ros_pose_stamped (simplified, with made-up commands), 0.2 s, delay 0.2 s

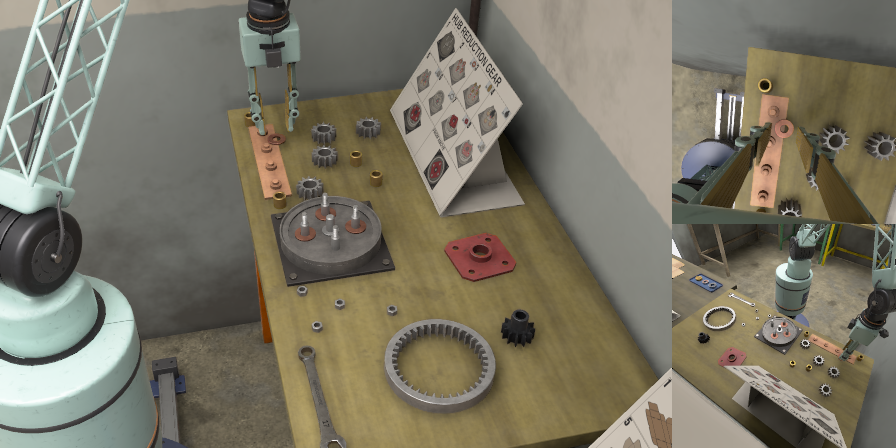R 573 -473 860, -1 0 -100, 0 -100 0, 50. Camera -1043 -289 1938, 74 -15 -65, -21 -98 -1
pose: {position: {x: 0.5726, y: -0.4731, z: 0.8600}, orientation: {x: -1.000, y: 0.002, z: 0.005, w: 0.001}}
gripper: {position: 0.0502}

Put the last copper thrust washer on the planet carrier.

pose: {position: {x: 0.5728, y: -0.4735, z: 0.8510}, orientation: {x: -1.000, y: 0.002, z: 0.002, w: 0.001}}
